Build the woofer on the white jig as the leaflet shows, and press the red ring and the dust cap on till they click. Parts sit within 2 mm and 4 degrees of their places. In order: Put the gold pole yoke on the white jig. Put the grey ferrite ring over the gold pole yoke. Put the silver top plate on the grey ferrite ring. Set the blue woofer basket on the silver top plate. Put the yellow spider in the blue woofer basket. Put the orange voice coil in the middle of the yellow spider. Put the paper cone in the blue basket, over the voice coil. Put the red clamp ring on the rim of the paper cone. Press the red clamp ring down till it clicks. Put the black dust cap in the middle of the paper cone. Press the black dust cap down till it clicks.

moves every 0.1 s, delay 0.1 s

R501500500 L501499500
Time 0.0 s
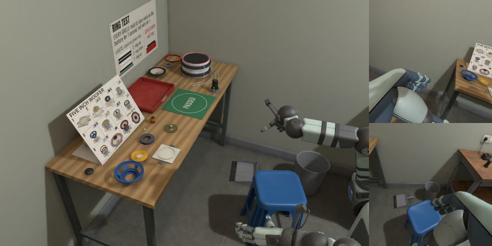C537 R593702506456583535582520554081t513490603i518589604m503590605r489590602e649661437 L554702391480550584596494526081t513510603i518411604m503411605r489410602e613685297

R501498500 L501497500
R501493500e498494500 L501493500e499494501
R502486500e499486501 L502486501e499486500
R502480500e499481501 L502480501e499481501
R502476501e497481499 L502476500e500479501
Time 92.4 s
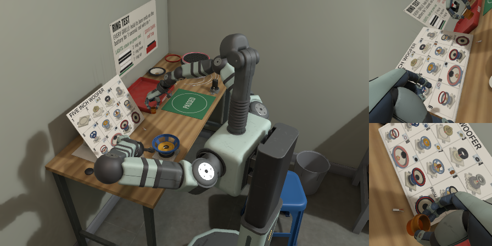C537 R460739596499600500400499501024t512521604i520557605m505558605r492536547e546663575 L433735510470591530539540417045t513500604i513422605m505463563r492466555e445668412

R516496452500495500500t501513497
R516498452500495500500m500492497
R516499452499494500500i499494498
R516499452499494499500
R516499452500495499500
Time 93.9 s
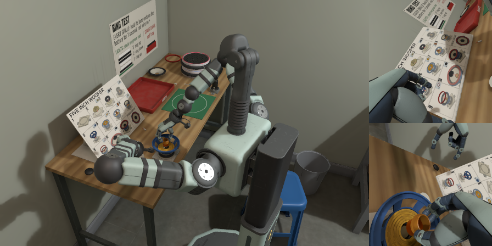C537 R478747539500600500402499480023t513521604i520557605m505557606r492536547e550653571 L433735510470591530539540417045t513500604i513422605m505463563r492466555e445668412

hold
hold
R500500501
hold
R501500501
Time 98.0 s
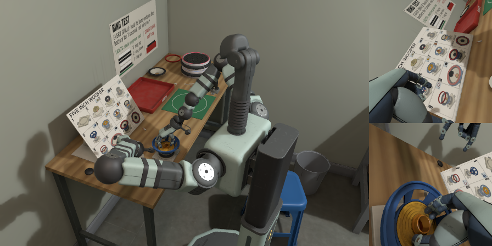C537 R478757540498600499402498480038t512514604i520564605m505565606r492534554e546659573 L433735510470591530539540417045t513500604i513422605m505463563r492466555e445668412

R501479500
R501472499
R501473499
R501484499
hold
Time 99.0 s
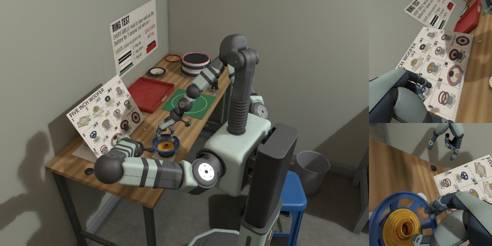C537 R479745542498600500402498482037t512514604i520564605m505564605r492534555e553652571 L433733510470591530539540417045t513500604i513422605m505463563r492466555e446667412

R516499544503514505500t500504500i500496500m500497500e531510515 L502458501
R517500548503516506500t501514497i500494499m500494498 L501453501500501500500
R517500549503516506500t501500500i500499500m500499500 L500452501500501500500
R516499549503516506500t501505499i500497499m500497499 L500454500e512483495
R516500549504516506500t500495501i500502500m500502501 L500457500500501501500
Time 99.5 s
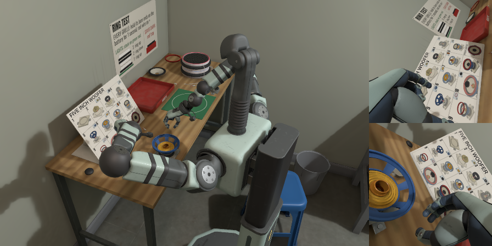C537 R486745566488599506401488507019t513525603i520557605m505556604r492534555e570657578 L433711510470590531537541417045t513500604i513422605m505463563r492466555e453655408

R516500549504516505500i500502501 L500465500
R516499549503517505500i500502501 L500474500
R516499549503517506500 L500486499
R516500549504516506500e521517504
R516500549504516506500
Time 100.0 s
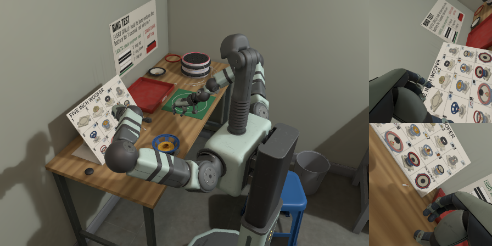C537 R494745594481597517410476536026t513520604i520559605m505558605r492534555e585664582 L433695511470590531536541416045t513500604i513422605m505463563r492466555e457649406

R516500548503516506500
R516499548503516506500
R516500548503516505500
R516499548504516505500
R516499548504516506500
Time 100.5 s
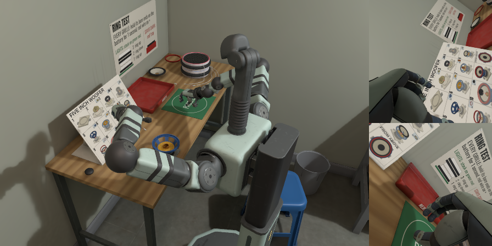C537 R503745621478593528428465559026t513520604i520559605m505558605r492534555e592671583 L433695511470590531536541416045t513500604i513422605m505463563r492466555e457649406

R515499549504517506500e494509504
R515500548503517506500
R515500546503516506500
R514499543503514505500
R512499535503512504500
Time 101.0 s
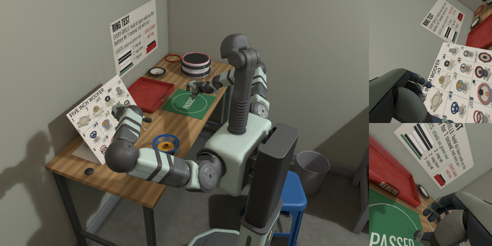C537 R511745649479589541453454576026t513520604i520559605m505558605r492534555e588675585 L433695511470590531536541416045t513500604i513422605m505463563r492466555e457649406

R509499525502509503500
R505498513501505502500
hold
hold
hold
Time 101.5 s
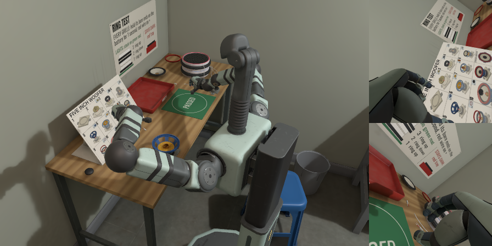C537 R515745661480587546466450580026t513520604i520559605m505558605r492534555e584677586 L433695511470590531536541416045t513500604i513422605m505463563r492466555e457649406

hold
hold
R500499498 L499500498
R500499497
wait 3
B502499500
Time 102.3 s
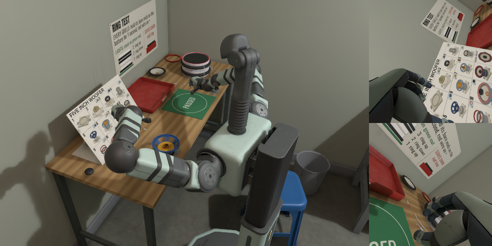C537 R514745661480587546466450580026t513520604i520559605m505558605r492534555e584677586 L432695510470590531536541416045t513500604i513422605m505463563r492466555e457650406

B508495501
B518490503
B527485504
B535481505
B542478506
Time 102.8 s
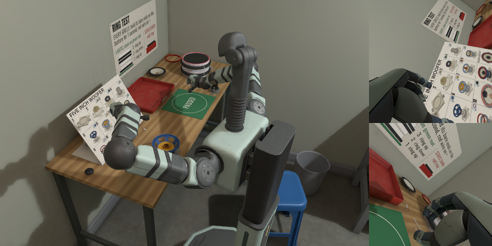C537 R510744667480586546466450579026t513520604i520559605m505558605r492534555e579677593 L429695516470590531537541417045t513500604i513422605m505463563r492466555e454650412

B548475507
B551472507
B553471508
B554471508
R501498499 B553472508
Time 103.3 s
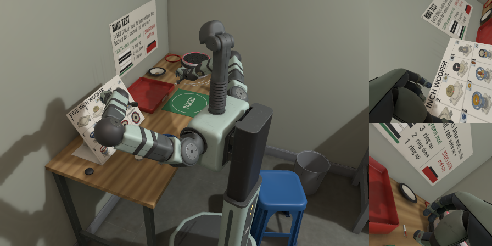C537 R491745693479587545464450579026t513520604i520559605m505558605r492534555e562677620 L414695540469590530539541417045t513500604i513422605m505463563r492466555e442650436

B550473507
B546475507
L502498497500500500500 B541478506
B534482505
L501499497 B525486504
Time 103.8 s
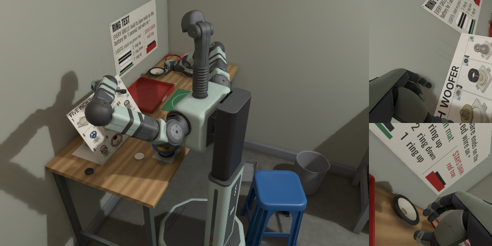C537 R471745718478587544461450578026t513520604i520559605m505558605r492534555e545677647 L398695563468590529541541418045t513500604i513422605m505463563r492466555e430649460

B516491502
B507496501
hold
hold
hold
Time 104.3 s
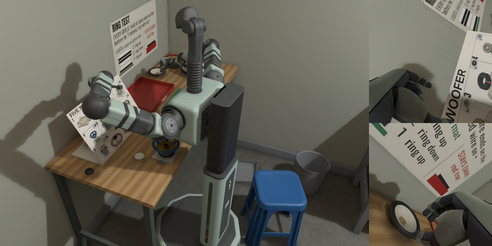C537 R465745725477587544461450577026t513520604i520559605m505558605r492534555e540677655 L394695569468590529542541419045t513500604i513422605m505463563r492466555e426649466

hold
R497506510
R495511520
R493516528 L501499498
R491518532
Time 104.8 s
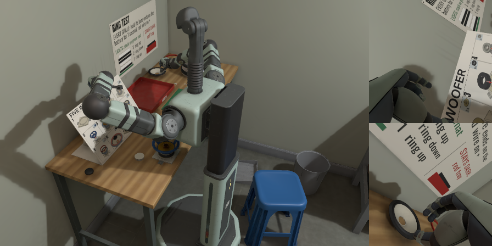C537 R464748729477587544461450577026t513520604i520559605m505558605r492534555e535679655 L394695570468590529542541419045t513500604i513422605m505463563r492466555e426649467

R492517529
R493513521
R497506511
hold
hold
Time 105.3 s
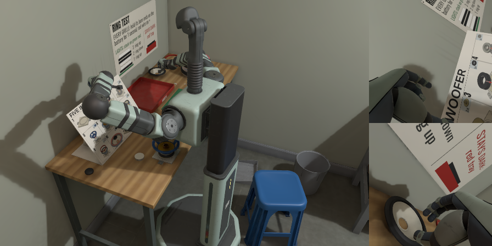C537 R460756743477587544461450577026t513520604i520559605m505558605r492534555e521691655 L394695570468590529542541419045t513500604i513422605m505463563r492466555e426649467

hold
hold
hold
R499506497500501499500
R499514495
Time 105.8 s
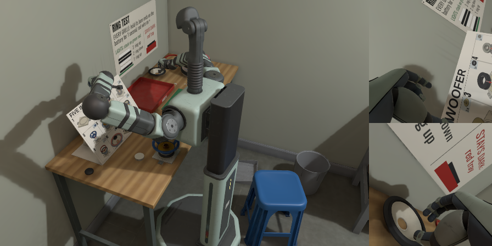C537 R460756743477587544461450577026t513520604i520559605m505558605r492534555e521691655 L394695569468590529542541419045t513500604i513422605m505463563r492466555e426649467

R498519495
R498519497
R499516499
R499511500
R500505500
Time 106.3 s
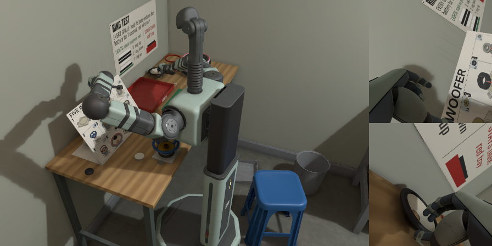C537 R459765742478587544461450578026t513520604i520559605m505558605r492534555e517698654 L394695569468590529542541419045t513500604i513422605m505463563r492466555e426649467

hold
hold
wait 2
R501498498
R502498498
hold
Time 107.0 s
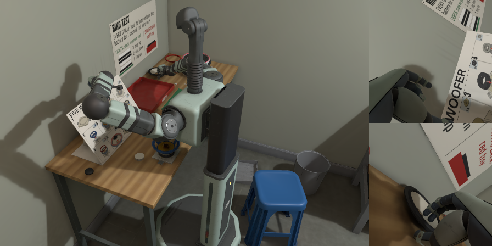C537 R459767742478587544461450578026t513520604i520559605m505558605r492534555e516700653 L394695569468590529542541419045t513500604i513422605m505463563r492466555e426649467

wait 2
Rt500503500i500496500m500497500
Rt500504500i500495500m500495500
Rt500504500i500494500
Rt500504500i500494500m500495500
Rt500503500i500494500m500495500
